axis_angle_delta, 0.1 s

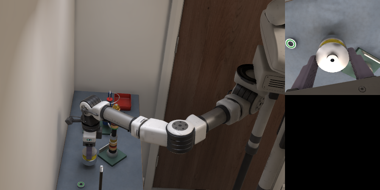R 808 130 89, -1 0 -100, 17 -99 0, 56. Camera 544 1287 1189, 6 -82 -56, -98 -14 10

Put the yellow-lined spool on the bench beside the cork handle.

position: -0.1 0.0 -1.8; rotation: 0.37 -0.26 0.89 0.2; gripper: 4.6
